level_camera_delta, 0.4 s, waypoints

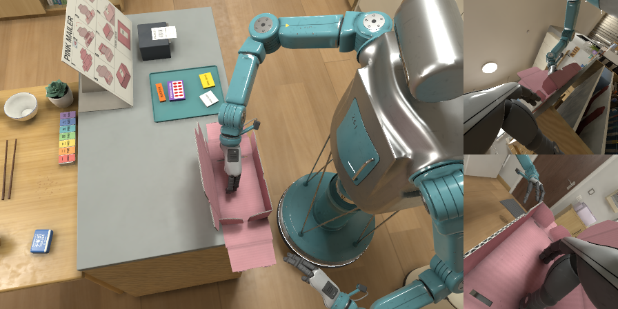R 33 1070 464, -13 99 -1, 9 0 -100, 80, tips 15 -1 124, 21 94 125, 4 94 125. L 239 1114 181, -59 66 47, 51 75 -41, 96, tips 15 12 123, 21 -106 124, 4 -106 125. Base. Camera 1907, 3 89 45, 100 -4 0

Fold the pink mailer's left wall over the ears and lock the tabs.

R503513504506499500497t500500500i503495501 L461549512508492509500t500500500i500500500m500501500 B500500500
